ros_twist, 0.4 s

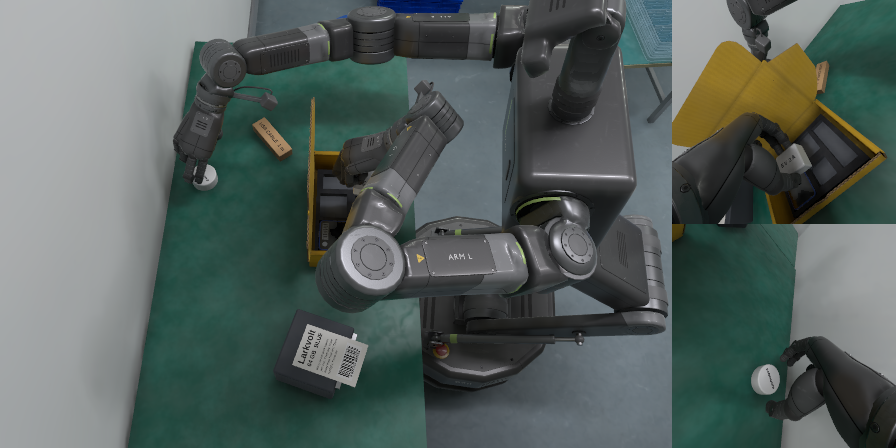R 695 23 844, 23 -4 -97, 17 98 0, 64, tips 15 7 125, 23 86 125, 6 87 126, -9 40 66, -21 39 60. L 374 53 910, 2 14 -99, -100 3 -1, 33, tips 16 -12 125, 23 -61 124, 5 -60 123, -10 -40 66, -22 -39 60. Base. Camera 368 593 1818, 4 -43 -90, -99 -14 3

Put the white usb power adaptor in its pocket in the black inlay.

right_twist: {linear: {x: 0.006, y: 0.007, z: -0.004}, angular: {x: 0.00, y: 0.00, z: -0.01}}
right_gripper: {position: 0.065}
right_thumb: {thumb_x: 0.000, thumb_y: 0.000, thumb_z: 0.000}
right_index: {index_x: 0.000, index_y: 0.000, index_z: 0.000}
right_middle: {middle_x: 0.000, middle_y: 0.000, middle_z: 0.000}
right_ring: {ring_x: 0.000, ring_y: 0.000, ring_z: 0.000}
right_little: {little_x: 0.000, little_y: 0.000, little_z: 0.000}
left_twist: {linear: {x: -0.014, y: 0.000, z: -0.060}, angular: {x: -0.01, y: 0.00, z: 0.25}}
left_gripper: {position: 0.019}
left_thumb: {thumb_x: 0.000, thumb_y: 0.000, thumb_z: 0.000}
left_index: {index_x: 0.000, index_y: 0.000, index_z: 0.000}
left_middle: {middle_x: 0.000, middle_y: 0.000, middle_z: 0.000}
left_ring: {ring_x: 0.000, ring_y: 0.000, ring_z: 0.000}
left_little: {little_x: 0.000, little_y: 0.000, little_z: 0.000}
cmd_vel: {linear: {x: 0.000, y: 0.000}, angular: {z: 0.000}}
